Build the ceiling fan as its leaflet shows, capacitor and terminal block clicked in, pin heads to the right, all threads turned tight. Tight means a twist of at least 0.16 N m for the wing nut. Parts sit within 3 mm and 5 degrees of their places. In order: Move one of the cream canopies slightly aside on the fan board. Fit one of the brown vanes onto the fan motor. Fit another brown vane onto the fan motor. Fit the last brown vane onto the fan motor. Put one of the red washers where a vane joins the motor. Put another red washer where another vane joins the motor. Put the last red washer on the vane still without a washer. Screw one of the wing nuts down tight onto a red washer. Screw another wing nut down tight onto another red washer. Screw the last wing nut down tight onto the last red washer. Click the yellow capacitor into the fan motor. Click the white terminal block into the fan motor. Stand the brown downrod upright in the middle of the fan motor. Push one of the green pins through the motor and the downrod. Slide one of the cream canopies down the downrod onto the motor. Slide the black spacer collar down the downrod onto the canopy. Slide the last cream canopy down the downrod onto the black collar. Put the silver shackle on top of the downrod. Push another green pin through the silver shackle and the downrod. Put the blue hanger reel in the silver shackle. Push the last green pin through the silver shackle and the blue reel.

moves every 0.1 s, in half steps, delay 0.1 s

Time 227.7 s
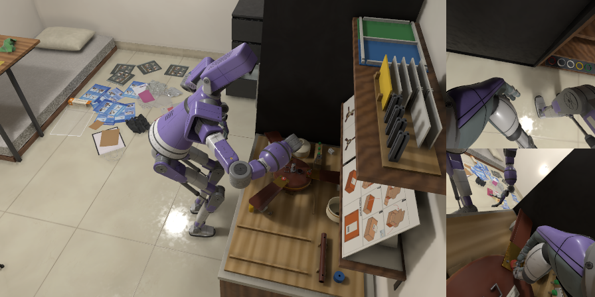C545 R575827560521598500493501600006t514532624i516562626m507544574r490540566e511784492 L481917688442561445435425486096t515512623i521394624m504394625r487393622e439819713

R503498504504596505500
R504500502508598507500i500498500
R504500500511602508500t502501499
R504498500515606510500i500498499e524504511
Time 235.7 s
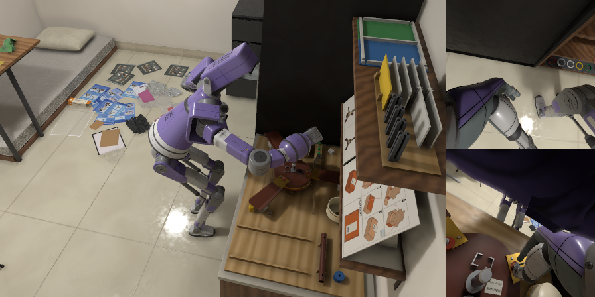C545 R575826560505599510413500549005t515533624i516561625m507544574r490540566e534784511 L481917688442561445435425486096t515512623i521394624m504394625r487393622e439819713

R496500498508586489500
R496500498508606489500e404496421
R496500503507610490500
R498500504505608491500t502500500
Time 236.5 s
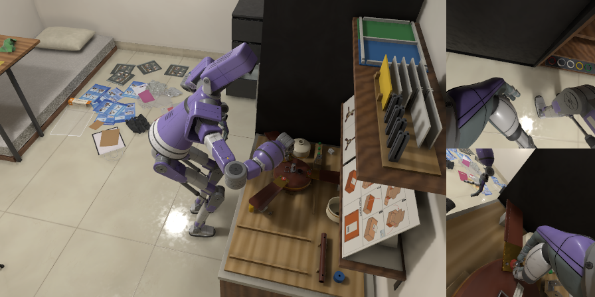C545 R575827560520598493524502597006t514532624i516562625m507544574r490540566e507782490 L481917688442561445435425486096t515512623i521394624m504394625r487393622e439819713

R504498502506568506500i499498500e504494502
R504500500507554504500
R503498499507552504500
R503498499506552506500t502502500
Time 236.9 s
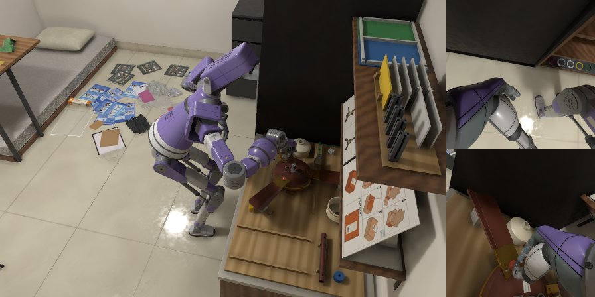C545 R575826560512599488570500572006t515531624i515561626m507544574r490540566e507781490 L481917688442561445435425486096t515512623i521394624m504394625r487393622e439819713

R504500497508550507500
R504500497509550505500
R502500496510552503500
R502500496511552501500e516500509
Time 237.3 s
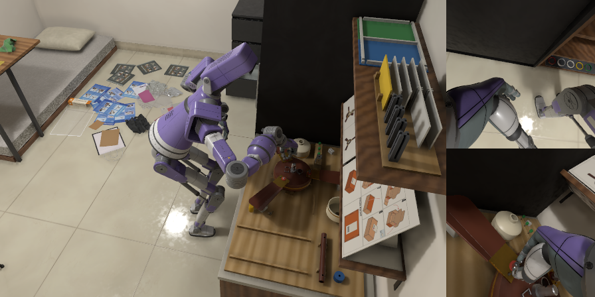C545 R575826560504600491591500541006t515531625i515561626m507544574r490540566e509782491 L481917688442561445435425486096t515512623i521394624m504394625r487393622e439819713

R502500496511550501500t502503500
R502500496511550501500t502504499
R500500496511550501500
R499500497512552500500
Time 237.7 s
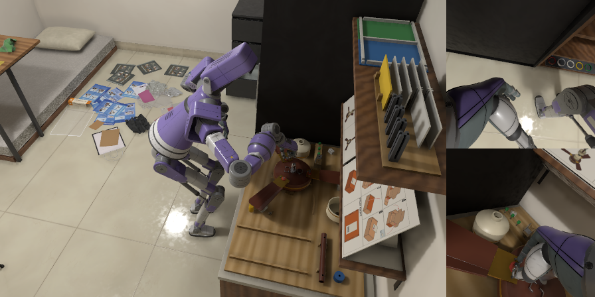C545 R575826560501600498600499505007t514530625i515561626m507544574r490540566e513783493 L481917688442561445435425486096t515512623i521394624m504394625r487393622e439819712

R499500497511554497500t503505499
R498500495511552497500
R498500495511550497500t505506499
R497500496509552496500e530506521
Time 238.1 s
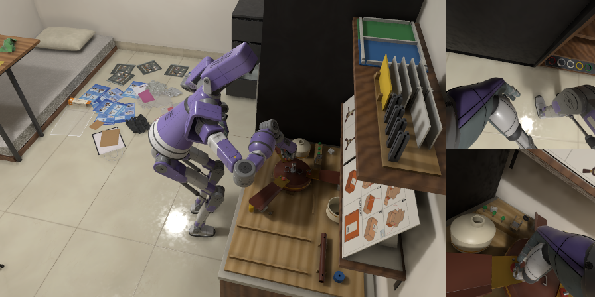C545 R575826560503600507595499468007t512530625i516561626m507544574r490540566e517786496 L481917688442561445435425486096t515512623i521394624m504394625r487393622e439819712

R497500496506552497500t506507498
R497500496506544497500t507507498i499500499
R497500496504530497500t508507498
R497500496501522498500t509508498
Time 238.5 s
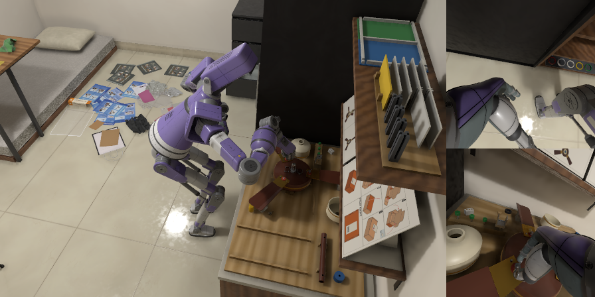C545 R575826560510599511577499437007t511530624i516561626m507544574r490540566e523788501 L481917688442560445435425486096t515512623i521394624m504394625r487393622e439819713

R497500496501520498500t510508499
R497500496503518499500t511509498
R499500497502518501500e511494508
R498500499500518500500t512509498
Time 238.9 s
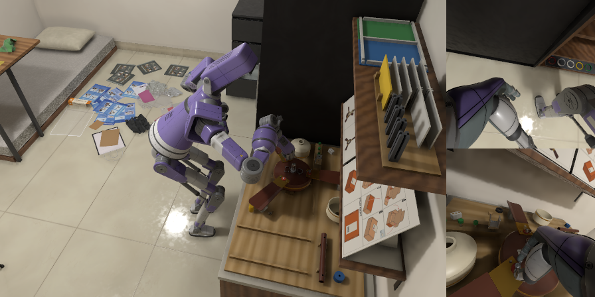C545 R575826560513599511568499426007t511531624i516561625m507544574r490540566e526789503 L481917688442560445435425486096t515512623i521394624m504394625r487393622e439819713

R496500498501518498500i498500500e513490509
R497500496501518498500t513510498
R500500500499494502500t514510498e496504498
Rt515510498
